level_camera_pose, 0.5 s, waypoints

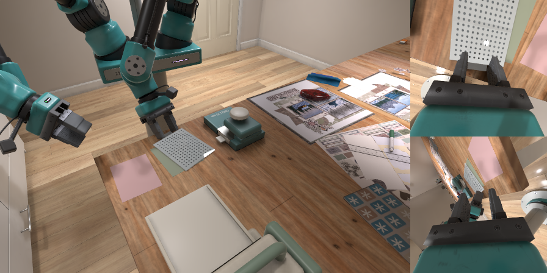R -305 348 436, 78 62 -6, -62 79 5, 39. L -127 443 562, 41 82 -41, -70 0 -71, 41. Camera 464, -1 64 77, 100 2 0
R424587359578562494438579505039 L468611390541582459430500429041

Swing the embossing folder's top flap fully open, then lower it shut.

R424587359578562494439579505039 L468607390541581458430499429038
